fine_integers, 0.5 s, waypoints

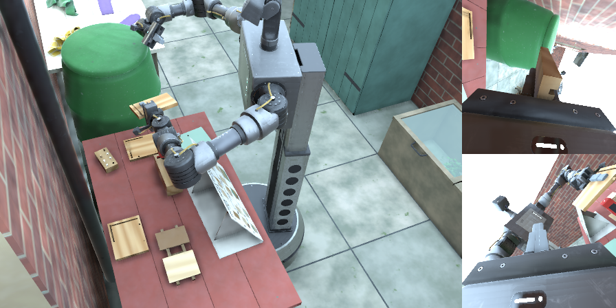R 462 -317 424, -40 88 26, 57 46 -68, 0. L 543 -4 325, 41 -87 -26, 11 -24 96, 15. Base. Camera 369 1356 1576, -10 -65 -75, -99 10 4
46194,-31707,42367,-10832,-7510,-3120,0,54280,-419,32505,18051,4016,3099,1482,0,0,0

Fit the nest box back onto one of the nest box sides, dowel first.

46155,-31504,42441,-10837,-7517,-3113,15,54286,-188,32508,17961,4073,3085,6,-2,0,-1461
